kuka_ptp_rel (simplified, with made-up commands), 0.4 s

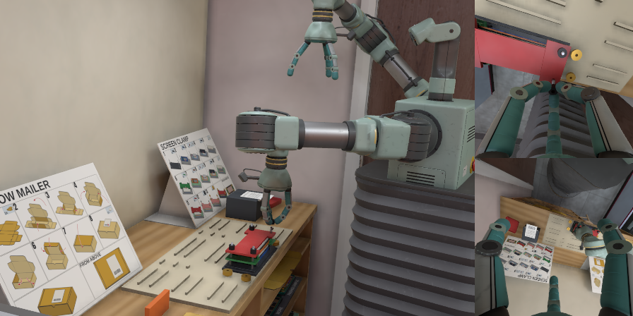R joints 132 9 -81 78 -107 144 113, 382 2 512, 0 0 -100, 0 100 0, 142, tips 0 -82 147, 71 41 147, -71 41 147. L joints 93 47 -103 126 -125 97 18, 395 205 105, 0 0 -100, 85 -53 0, 10, tips 0 12 147, 12 -7 147, -12 -7 147. Torso joints 412. Base. Camera -282 1517 577, 51 -84 -20, -85 -53 6

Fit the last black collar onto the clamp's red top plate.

L: PTP_REL {A1 -0.93, A2 -0.03, A3 -0.35, A4 -0.18, A5 -0.84, A6 -0.63, A7 0.31}
L: GRIP(0.0)
